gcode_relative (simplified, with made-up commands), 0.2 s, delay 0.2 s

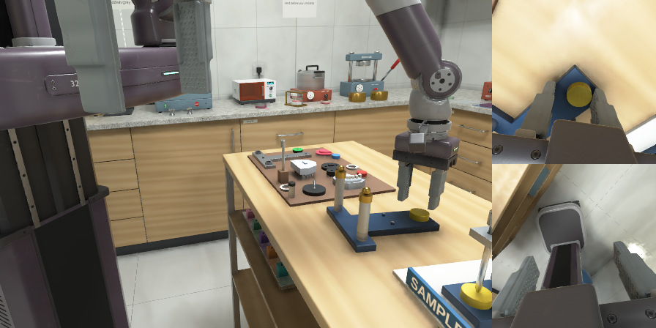R 316 -152 1165, 0 0 -100, 0 -100 0, 94. L 532 306 909, 1 0 -100, 92 -38 1, 46. Base. Camera 489 -351 1187, -42 85 -33, 90 44 -3

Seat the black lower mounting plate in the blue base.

T2 G91 G1 X-17.5 Y18.3 Z3.6 A0.1 B0.0 C-7.9 S48.5
